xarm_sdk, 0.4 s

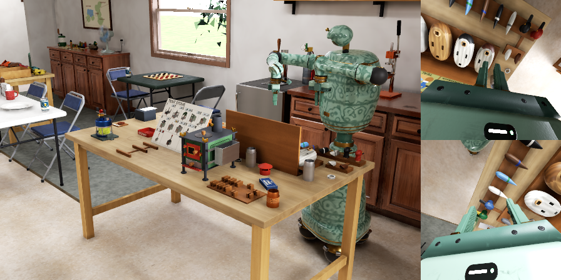R 428 -167 245, 0 0 -100, 40 91 0, 66. L 397 280 330, 0 0 -100, -57 82 -1, 14. Base. Camera 1705 2264 872, -31 -90 -31, -94 33 0
right.set_servo_cartesian([428.0, -167.1, 244.7, 180.0, 0.0, 156.2])
right.set_gripper_position(513)
left.set_servo_cartesian([397.3, 280.0, 330.1, -179.7, 0.0, -145.3])
left.set_gripper_position(106)
base.move(0.0, 0.0, 0.0)

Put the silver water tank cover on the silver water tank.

right.set_servo_cartesian([427.9, -167.0, 244.7, 180.0, 0.0, 156.2])
left.set_servo_cartesian([397.2, 280.0, 330.1, -179.7, 0.0, -145.3])
base.move(25.0, -18.2, 2.3)
